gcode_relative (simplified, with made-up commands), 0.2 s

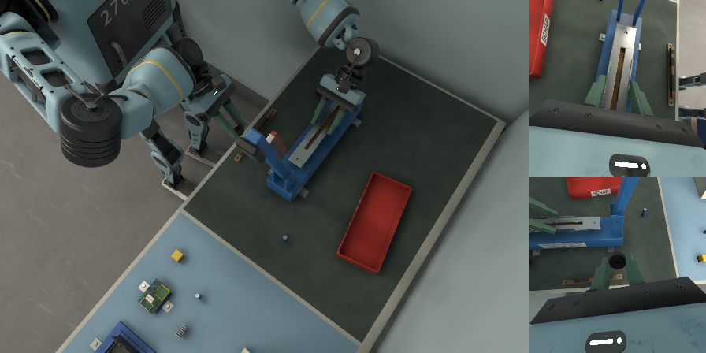R 428 -98 176, 69 -12 -71, 2 -98 18, 26. L 592 63 95, -7 -69 -72, -100 10 0, 42. Base. Camera 773 -463 1055, -23 31 -92, 85 52 -4

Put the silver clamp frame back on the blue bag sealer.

T1 G91 G1 X0.0 Y0.0 Z0.0 A0.0 B0.0 C0.0 S0.2
T2 G91 G1 X0.2 Y0.2 Z-7.3 A0.0 B0.0 C0.0 S31.8
